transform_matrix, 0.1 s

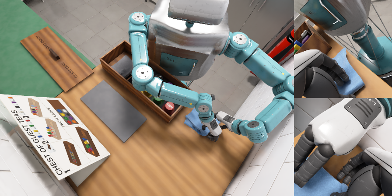R 492 224 25, -1 0 -100, 60 80 -1, 28, tips 15 25 124, 21 68 125, 4 68 125. L 433 270 23, 0 0 -100, 60 80 0, 29, tips 15 -25 124, 21 -69 125, 5 -69 125. Base. Camera 777 -48 844, -43 -8 -90, -25 97 3
right matrix: -0.799 0.601 -0.008 0.492 0.601 0.799 -0.003 0.224 0.005 -0.007 -1.000 0.025; gripper: 0.028; thumb: 0.015 0.025 0.124; index: 0.021 0.068 0.125; middle: 0.004 0.068 0.125
left matrix: -0.799 0.601 0.001 0.433 0.601 0.799 -0.001 0.270 -0.001 0.000 -1.000 0.023; gripper: 0.029; thumb: 0.015 -0.025 0.124; index: 0.021 -0.069 0.125; middle: 0.005 -0.069 0.125
base: 0.000 0.000 0.000

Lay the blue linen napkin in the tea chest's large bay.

right matrix: -0.800 0.600 -0.007 0.493 0.600 0.800 -0.003 0.224 0.004 -0.007 -1.000 0.021; thumb: 0.015 0.026 0.124
left matrix: -0.800 0.600 0.002 0.433 0.600 0.800 -0.001 0.270 -0.002 0.001 -1.000 0.021
